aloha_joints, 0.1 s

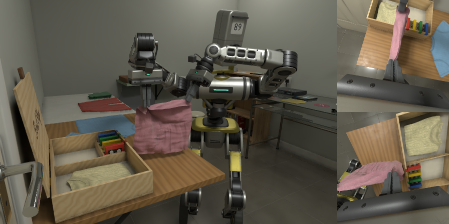R joints 130 37 -118 65 -62 102 -13, 511 -297 240, 0 0 -100, 58 -81 0, 2. L joints 119 4 -86 89 -79 70 37, 399 -153 239, 31 -43 -85, -81 -58 0, 2. Torso joints 257. Base. Camera 1257 -110 423, -95 -14 -27, -14 99 1
[2.082, 0.063, -1.496, 1.559, -1.382, 1.215, 0.638, 0.02, 2.262, 0.653, -2.052, 1.132, -1.077, 1.779, -0.224, 0.02, 0.257, 0.000, 0.000, 0.000]

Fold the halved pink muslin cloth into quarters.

[2.080, 0.050, -1.520, 1.592, -1.400, 1.183, 0.680, 0.04, 2.270, 0.713, -2.061, 1.223, -1.092, 1.752, -0.198, 0.04, 0.256, 0.000, 0.000, 0.000]
